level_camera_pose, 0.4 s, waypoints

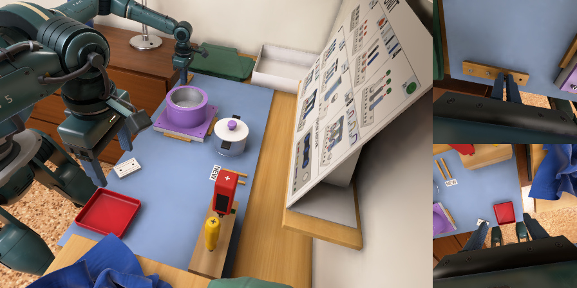R -157 364 301, 1 100 0, -28 1 -96, 76. L -96 615 971, -1 100 1, -28 1 -96, 8. Base. Camera 654, 5 71 70, 100 -7 0
R461591325501600500472501404076 L476654493499600501472501404008 B500500500

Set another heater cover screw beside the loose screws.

L476655493499600501472501404020
